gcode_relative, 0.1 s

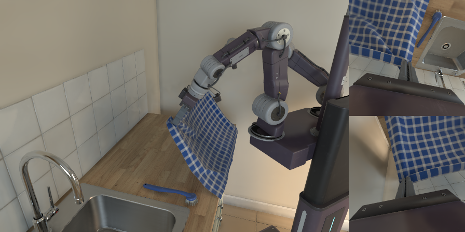R 595 145 299, 41 38 -83, -70 71 -2, 2. L 198 541 300, 36 36 -86, -70 71 0, 3. Camera -604 945 744, 81 -40 -43, -45 -89 -1

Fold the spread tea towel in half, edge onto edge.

T1 G91 G1 X11.1 Y11.4 Z-5.9 A1.9 B-2.4 C-0.3 S1.2
T2 G91 G1 X11.5 Y11.6 Z-6.2 A1.5 B-1.6 C0.0 S4.0
